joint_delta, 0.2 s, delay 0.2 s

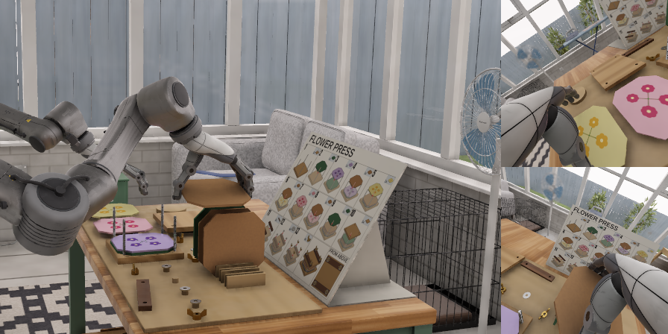R joints 52 33 -36 99 36 -85 57, 744 -144 173, 2 22 -98, 100 -2 1, 104, tips 8 -21 126, 25 122 129, 6 119 131, -11 121 127. L joints 33 72 -52 114 39 -51 64, 629 339 57, 1 -9 -100, -100 0 -1, 104, tips 6 35 118, 25 -137 118, 7 -137 118, -12 -137 114. Torso joints 740. Base. Camera 274 -1629 526, 34 92 -19, 94 -34 3

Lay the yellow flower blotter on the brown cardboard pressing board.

R536428412546433390583500t497495497i500491503m500499500r500498501 L501501500502501498501500t500500500r500500501 T499 B500500500
